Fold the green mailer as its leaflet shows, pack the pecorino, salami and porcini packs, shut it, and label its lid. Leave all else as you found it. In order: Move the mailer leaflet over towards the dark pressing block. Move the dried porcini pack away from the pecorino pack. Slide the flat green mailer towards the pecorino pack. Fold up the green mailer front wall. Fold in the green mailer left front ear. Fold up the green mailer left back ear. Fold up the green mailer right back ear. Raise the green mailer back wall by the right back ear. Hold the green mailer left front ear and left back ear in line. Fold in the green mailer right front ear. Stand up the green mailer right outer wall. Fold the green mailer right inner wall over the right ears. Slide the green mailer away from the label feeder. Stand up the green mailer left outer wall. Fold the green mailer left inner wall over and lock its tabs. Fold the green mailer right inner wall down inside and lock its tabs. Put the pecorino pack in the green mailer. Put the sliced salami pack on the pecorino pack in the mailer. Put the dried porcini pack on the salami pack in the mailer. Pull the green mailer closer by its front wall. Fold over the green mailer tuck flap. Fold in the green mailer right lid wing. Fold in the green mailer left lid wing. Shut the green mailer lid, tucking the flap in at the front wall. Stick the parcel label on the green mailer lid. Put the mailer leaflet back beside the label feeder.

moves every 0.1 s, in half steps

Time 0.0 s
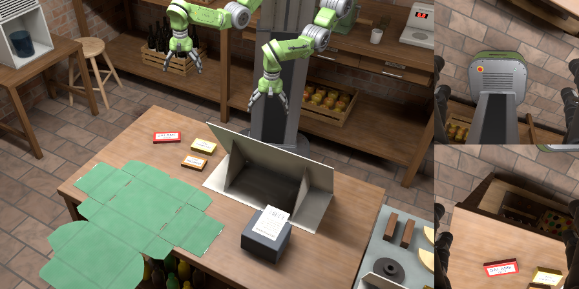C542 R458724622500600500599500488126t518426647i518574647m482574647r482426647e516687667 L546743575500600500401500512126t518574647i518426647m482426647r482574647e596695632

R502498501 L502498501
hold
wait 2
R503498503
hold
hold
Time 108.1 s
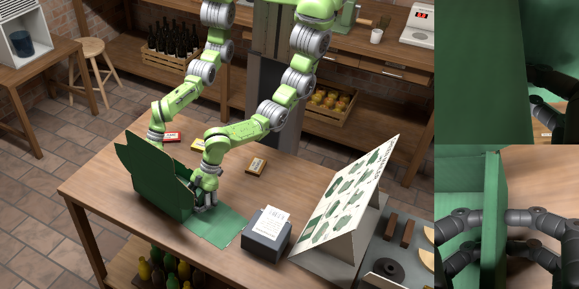C542 R429762496468581452421504561006t519483628i518505627m482505627r482483627e480715597 L478765465472590466577500436000t518510630i518495629m482493629r482508630e546727542

R506498500503516520500 L502500505t500501500
R504500501501510513500 Lt500502500i500498500m500498500r500502500
R501502503500506506500 L500494504t500502500i500497500m500497500r500502500
L499464502504500495500t500504500i500496500m500496500r500504500
L500428500509500493500t500504499
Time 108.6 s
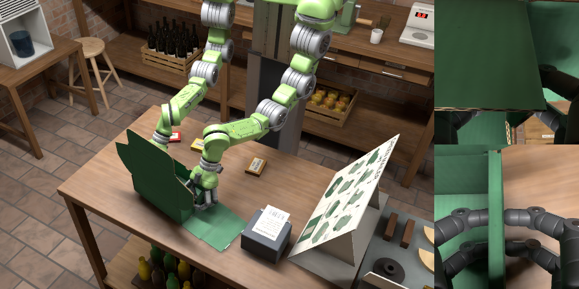C542 R430762496458579455425498566005t519483628i518504627m482504626r482482627e483716597 L478760465474591468577500436007t518514630i518491630m482489629r482512630e545725542

L500410500510500491500t500502499
L500416500510500491500i500498500m500498500r500502500
L500446500i500498500
L502480501t500499500i500496500
Lt500499501m500499501
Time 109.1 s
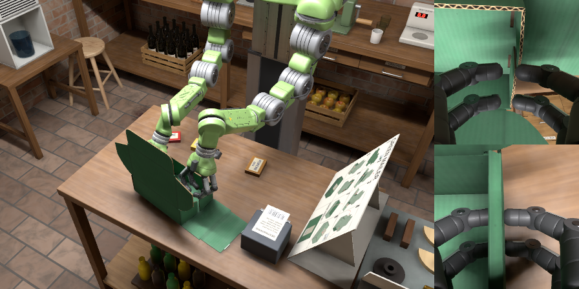C542 R430762496459579455425498566005t519483628i518504627m482504626r482482627e483716597 L478746465478594473577500436011t518515629i518488630m482487629r482514630e540714536

Lt500500501i500497501m500499501
Lt500500501
Lm500499501
Rt499511492i500485489m500485488r500514493 L504498501
hold
hold
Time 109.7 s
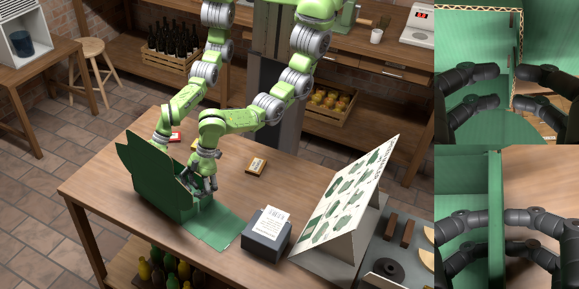C542 R430762496459579455425498566005t518483628i518504627m482504626r482483627e483716597 L479746465478594473577500436013t518515630i518486631m482486631r482514630e541714536

hold
hold
hold
B500496500
B498485502
B495470505
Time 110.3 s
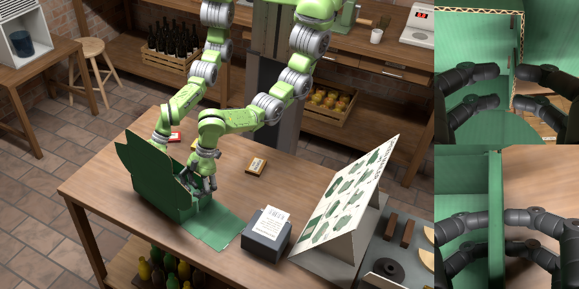C542 R428762497458579456425497566006t517482628i518504627m482504626r482482627e481716598 L477747467477594474577501436013t518515630i518486631m482486631r482514630e539714538

B493457507
B493449507
B493448507
B493453507
R506502496 L508502497502500501500 B495464506
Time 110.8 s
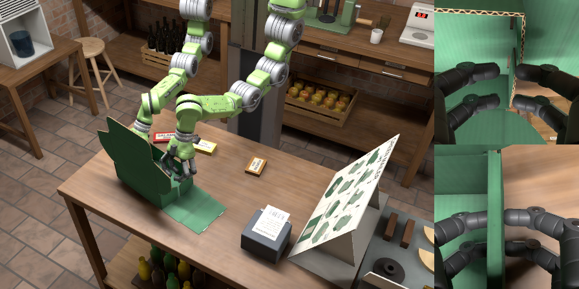C542 R411762512460579454423498564006t517482628i518504627m482504626r482482627e463716613 L461746483479594472578499438013t518515630i518486631m482486631r482514630e522714554

B497478504
Rt502513492i499486489m499485489r499514493
hold
hold
hold
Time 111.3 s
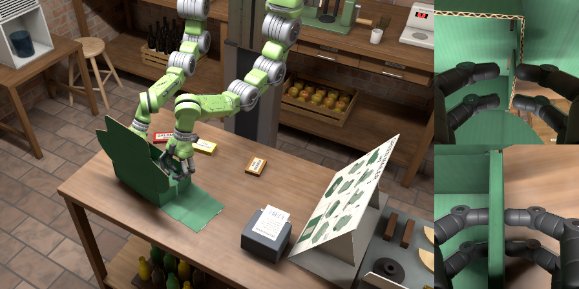C542 R410762513460579454423497563006t520483628i518504627m482504626r482482627e459716616 L460746484479594473579501438013t518515630i518486631m482486631r482514630e519714558

hold
hold
hold
hold
hold
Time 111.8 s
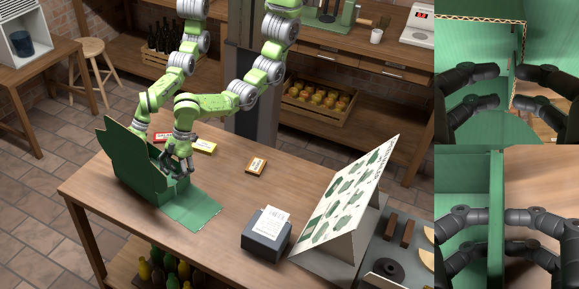C542 R409762514460579454423497563006t520483628i518505627m482504626r482482627e459716616 L459746485479594473579500438013t518515630i518486631m482486631r482514630e518714558

R502498505500496500500 L508498514500496500500
R502496511500490500500 L512498530500490500500
R502498516499486502500 L514498542500486500500
R504498519499484502500 L517498545500484500500
R504498517499484502500t498512493i499484488m499486489r499515492 L518498543500484500500
